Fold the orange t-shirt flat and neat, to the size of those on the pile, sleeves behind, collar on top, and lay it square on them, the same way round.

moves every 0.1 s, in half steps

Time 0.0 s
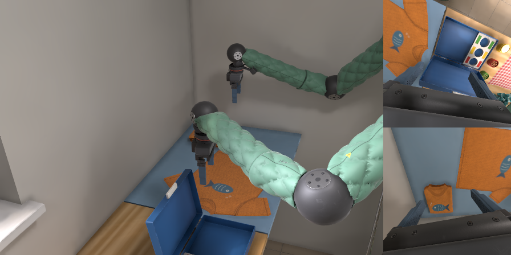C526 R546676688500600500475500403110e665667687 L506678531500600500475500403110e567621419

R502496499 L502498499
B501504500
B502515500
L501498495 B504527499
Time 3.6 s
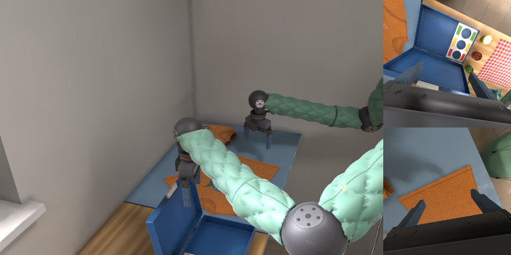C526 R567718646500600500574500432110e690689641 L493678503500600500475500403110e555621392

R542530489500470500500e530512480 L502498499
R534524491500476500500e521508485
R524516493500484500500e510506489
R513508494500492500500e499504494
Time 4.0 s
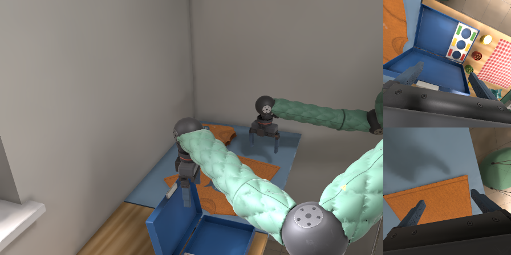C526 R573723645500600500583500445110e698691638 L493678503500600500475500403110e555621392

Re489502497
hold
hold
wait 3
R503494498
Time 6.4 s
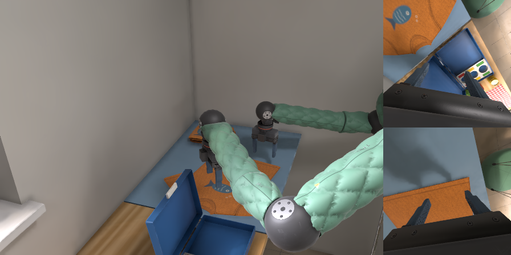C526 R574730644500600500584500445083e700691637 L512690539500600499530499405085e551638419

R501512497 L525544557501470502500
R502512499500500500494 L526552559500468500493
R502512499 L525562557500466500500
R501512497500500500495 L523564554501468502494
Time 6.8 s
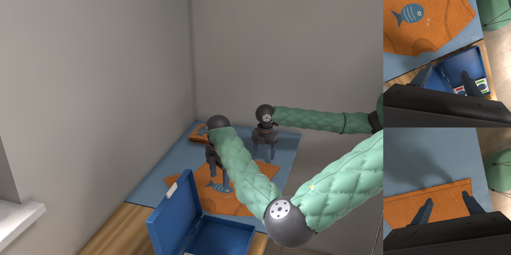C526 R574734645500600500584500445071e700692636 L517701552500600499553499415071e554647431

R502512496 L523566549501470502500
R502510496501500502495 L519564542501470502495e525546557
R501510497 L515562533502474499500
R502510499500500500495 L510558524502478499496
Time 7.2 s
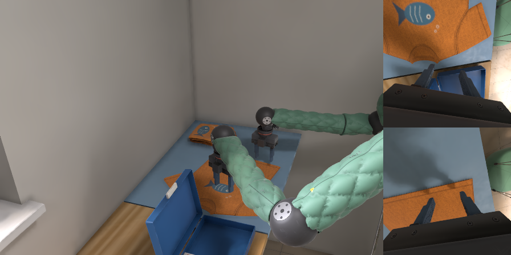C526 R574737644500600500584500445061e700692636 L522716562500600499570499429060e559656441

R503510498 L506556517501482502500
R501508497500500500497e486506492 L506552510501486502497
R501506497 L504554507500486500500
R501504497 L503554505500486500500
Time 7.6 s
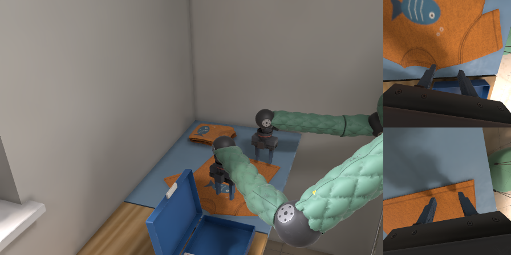C526 R574740644500600500584500445053e700693634 L523729565501600500579499438053e563662446

R502504499 L503550505501488502500
R502504499500500500497 L505544504501490502497
L504532502
L502518499500496500500
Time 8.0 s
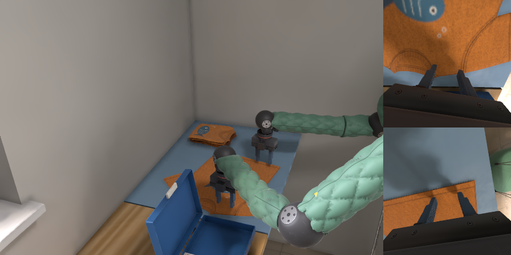C526 R574741645500600499584500445050e700693634 L523739566500600500583500444050e566665449

L501506497
R502498496 L501500497
hold
hold
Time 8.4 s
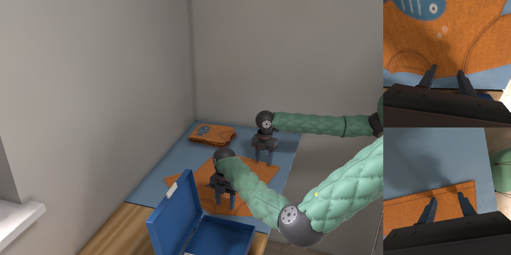C526 R574741644500600499584500445050e700693634 L523741566500600500584500445050e566665449

R502496499
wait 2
L502494496e505504509
hold
L502496496
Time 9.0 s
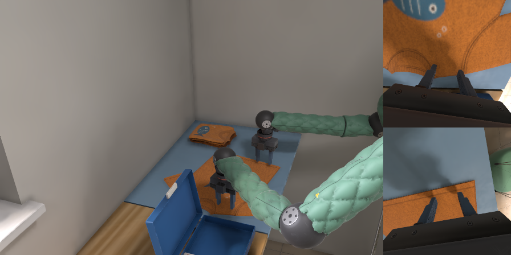C526 R574741644500600500584500445050e700692634 L523740566500600500584500445050e567666449

hold
hold
R501504497 L501506497
R501512497 L501514497
R501514497 L501516497501500502500
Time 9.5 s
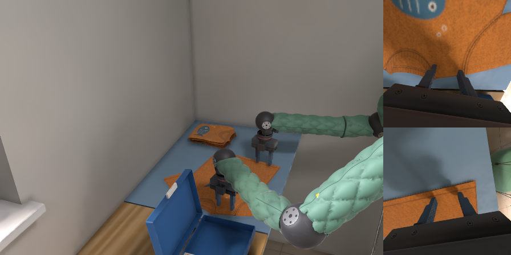C526 R574743644500600499584500445050e700693634 L523742566500600499584499445050e567666449

R501512497503498501500 L499514498
R501510497 L501512497
R502508499500500500500 L501508497
R502504499 L501504497
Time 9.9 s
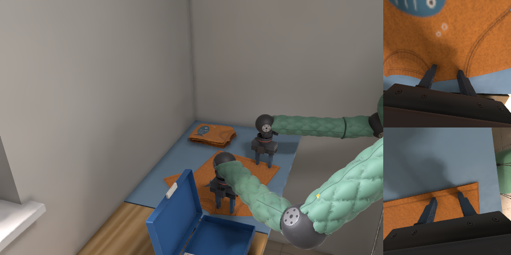C526 R574745644500600500584500446050e700693634 L523745566500600500584500445050e568667449

L501502497
hold
hold
R502504499500500500493 L501502497500500500493
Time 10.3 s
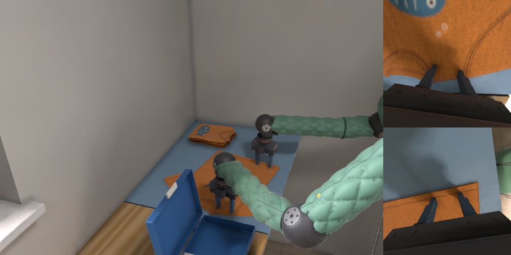C526 R574745644500600500584500446050e700693634 L523745566500600500584500445050e568667450

hold
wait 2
L501502497
hold
R502504499500500500494 L501502497500500500494
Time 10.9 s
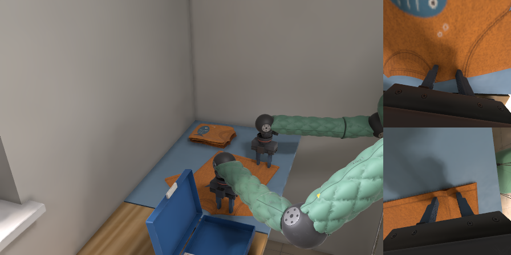C526 R574745644500600500584500446043e700693634 L523745566500600500584500445043e568667450

hold
hold
hold
R502504496500500500494 L501502497500498500494
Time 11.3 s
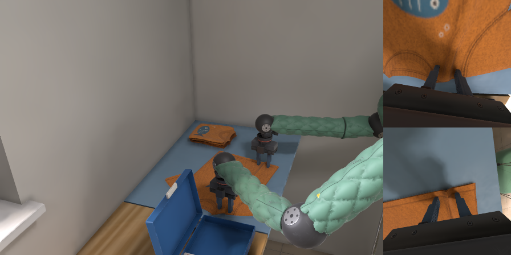C526 R573745644500600500584500446037e700693634 L522745566500600500584500445037e568667450

hold
hold
hold
R503504498500500500493 L502502496501500502494
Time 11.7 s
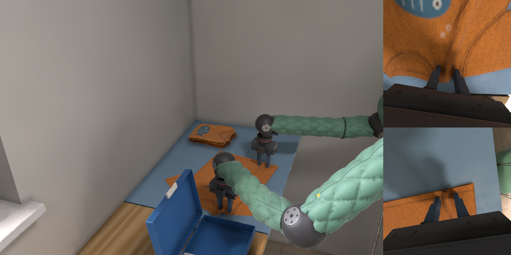C526 R573745644500600500584500446025e700693634 L522745566500600500584500446025e568667450

hold
L502502496500500500500
hold
R502504499502502499494 L502502496500500500494
hold
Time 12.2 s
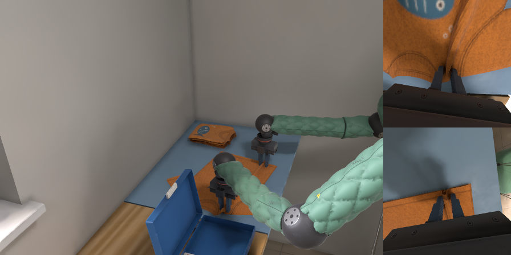C526 R573745644500600500584500446019e700693634 L522745566500600501584501446019e568667450

R502504496500500500500
hold
R503504498500500500493 L501502497500500500492
hold
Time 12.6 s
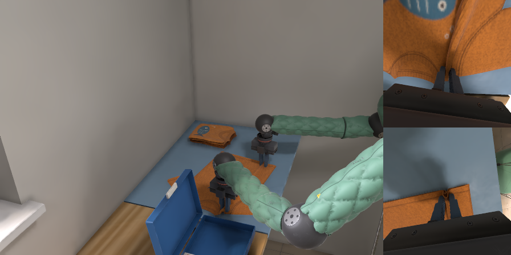C526 R573745644500600500584500446012e700693634 L522745566500600501584501446012e568667450

hold
hold
R503504498500500500494 L502502496500500500494
R503504498500500500494 L502502496500500500494
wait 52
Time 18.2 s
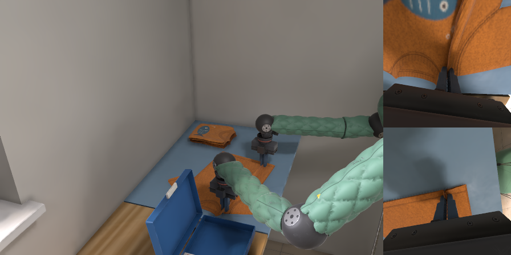C526 R573745644500600500584500446004e700693634 L522745566500600501584501445004e568667449

R502496499 L501496497
R500490500 L499488498
R498480501 L497478499
R497468502 L496468500
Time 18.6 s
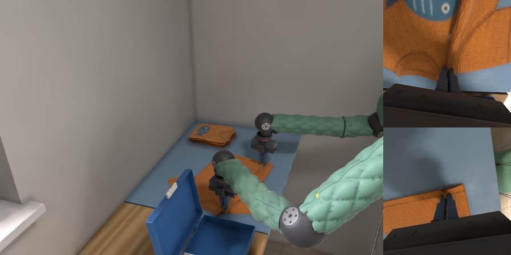C526 R573743645500600500584500446004e700692634 L522743566500600501584500446004e567666449

R493460504e476500503 L492462502
R488456507 L488458507
R480452510 L483452510
R476444514 L476444514
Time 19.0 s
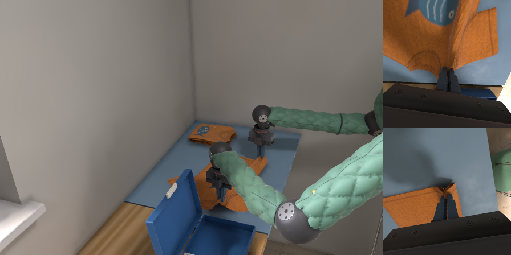C526 R569733647500600500584500446004e696692636 L518733568500600501584501446004e564663450

R471438518 L469438519e479476534
R466434521 L466436521e479476538
R466436521 L466436521e476472538
R466434521 L465434519e474468539
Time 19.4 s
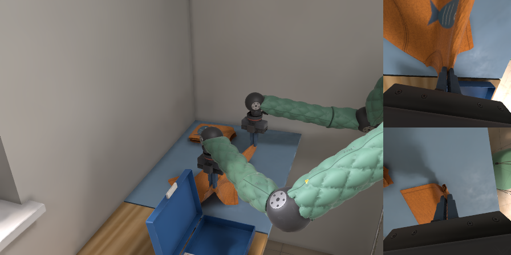C526 R562720652500600500584500446004e687689641 L511720574500600500584500446004e559658455

R467436520 L465436519e475468541
R467440520 L469442519e478470541
R473450517 L474450516e481474537
R476456514e457478526 L478456513e484476535
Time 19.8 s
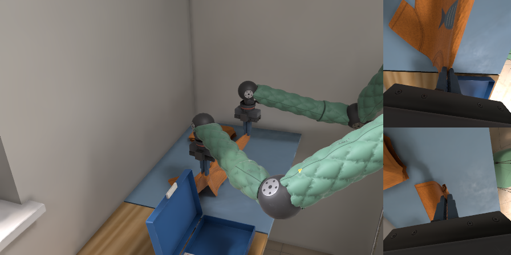C526 R555708656500600500584500446004e678686644 L504708578500600500584500445004e555651460

R483468510e469472533 L482466509
R491478505e478476530 L490478503
R497488499e482488516 L498488501
hold
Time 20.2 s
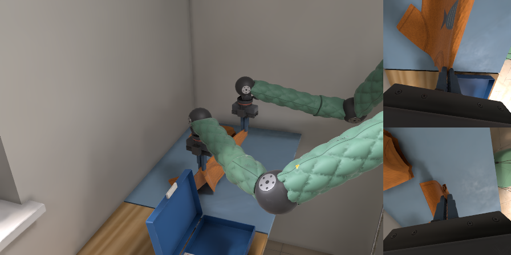C526 R553705658500600500584500446004e676681651 L502705580500600500584500445004e553649462

L501496497
hold
hold
hold
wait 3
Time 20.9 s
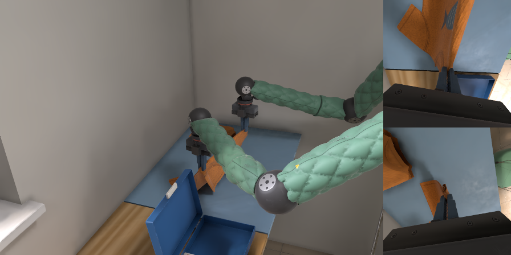C526 R553705658500600500584500446004e676681651 L501705580500600501584500446004e553649463

R502498496502498503500 L506500494502498503500
R502502496505498509500 L511502491504496507500
R505506497508496514500 L519506489508496514500
R505508497510494517500 L527510486510494517500
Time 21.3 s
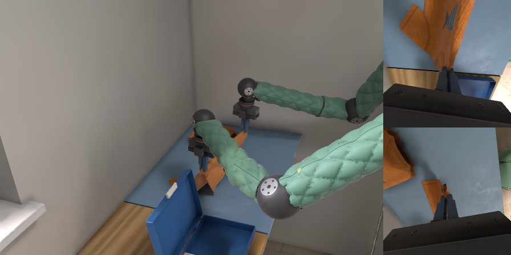C526 R553706658494600503585507448004e679682651 L503706579494600504585507447004e554651458

R508512498512492521500 L531514481511492522500
R510514497512492521500 L530514484512492523500
R510518497512492521500 L532518483512492521500
R509518495511492519500 L530518484510492517500
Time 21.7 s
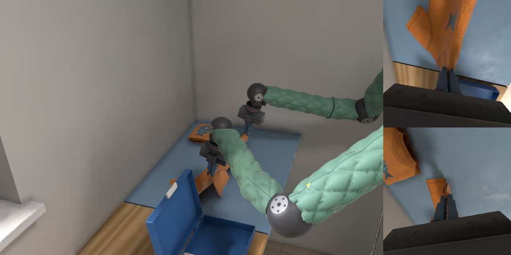C526 R554710657479597512585524454004e690683651 L510710575478597512585525454004e559657447

R509518495508494516500 L528520485508494514500
R511520495506494513500 L528522485506494513500
R513524494506494513500 L528524485506494513500
R512526493507494512500 L531526486506494513500e529528487
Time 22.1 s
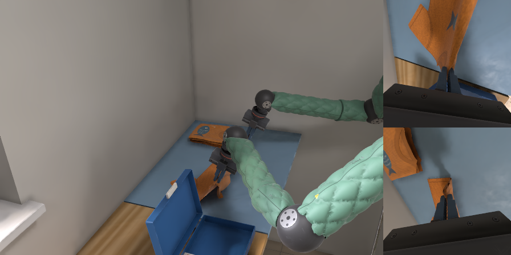C526 R556715657467593516584536460004e700683650 L516715572467593515584536460004e564662441

R515526491506494510500e526508484 L531528486504494511500
R518526491503496510500 L528528485505496509500
R518528491503498510500 L527526483505498509500
R518526491505498509500 L526526484503498510500
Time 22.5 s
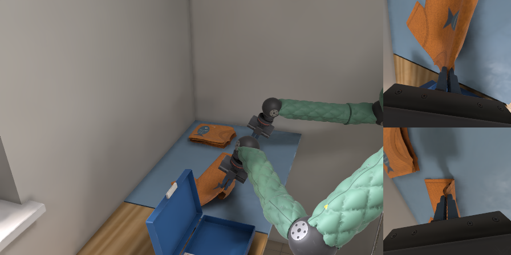C526 R560722655460590518582544464004e708685647 L522722569460590518582544464004e570667435

R522524489504498507500 L524524490502498508500
R522522489501500506500 L523524491501500506500
R523524488501500506500 L523524488503500505500
R523522488504500507500 L523522488503500505500e503500489
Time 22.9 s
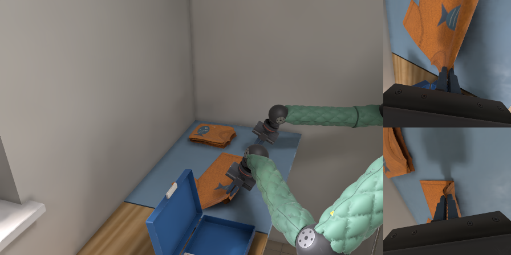C526 R564728653456588519581548466004e715685644 L527728567456587519580548465004e574671433

R525522487503500505500 L525522487501500506500e478476490
R523518488503500505500 L523520488503500505500e456456494
R524518490503500505500 L522520489503500505500e448446499
R523518491 L522518489502500503500e447444504
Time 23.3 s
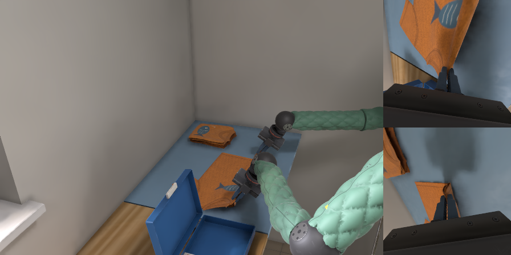C526 R569733651452585521578552467004e722686641 L532733565452585521578553466004e567663430

R515510493501500502500 L514510492501500502500e465462507
R505500497 Le486486508
hold
L503496498
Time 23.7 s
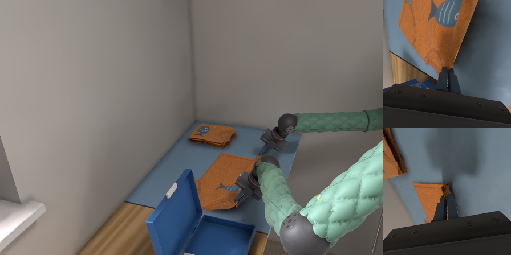C526 R571735650451585521578553467004e724686640 L534735564451585521578553466004e562658430

hold
hold
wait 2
R503498498
R505500497 L505500497
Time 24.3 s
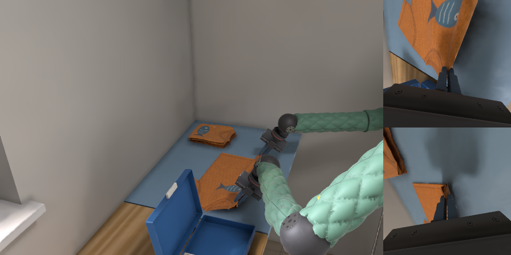C526 R571735650452585521578553467004e724686640 L534735564451585521578553466004e562658430

R509502495 L510504494e492494507
R515506491 L515508491e484484508
R520512490 L518510491e480478510
R522514489 L522512489e478476511
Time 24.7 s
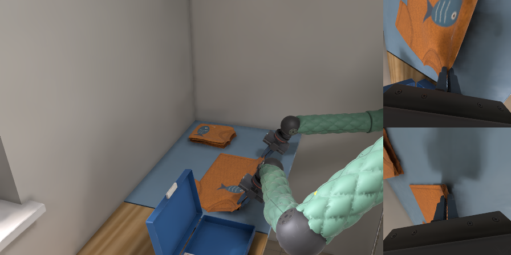C526 R574737649452585521578553467004e727686639 L537737563451585521578553466004e560655430

R523514488 L525514487e477474512
R525512487 L523512488e478474513
R524508490 L523510491e479474515
R522506489 L520508490e481476514
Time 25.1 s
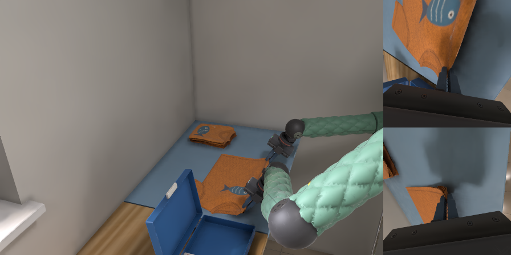C526 R579741647452585521578553467004e732685637 L542740561451585521578553466004e555649432

R520506490 L522506489e481478514
R518504491 L520504490e482478516
R520504490 L520504490e483478515
R519502489 L517504490e485480514
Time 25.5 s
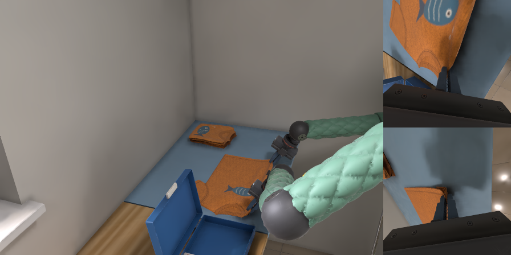C526 R583742645451585521578553467004e736685636 L546742559451585521578553466004e552644434

R515502491 L517504490e486484515
R513500494 L512500493e489486513
R510500497 L509498495e493490511
hold
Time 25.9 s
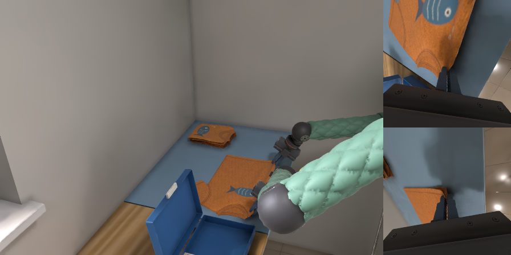C526 R585743644451585521578553467004e738684635 L548743558451585521578553466004e549641436

R502498496
hold
hold
R503496498500500500516 L502496496500500500516
R505494497500500500522 L505494497500500500522
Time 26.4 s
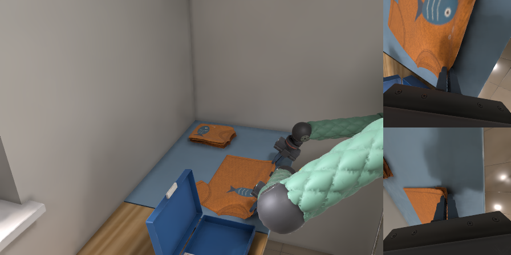C526 R585743644452585521578553467004e738684635 L548743558451585521578553466006e549641436

R507490496 L507492496
R509490495501500502516 L509492495501500502506
R509492495 L509494495e494494506
R510492494500500500503 L510494494500500500504e492488510
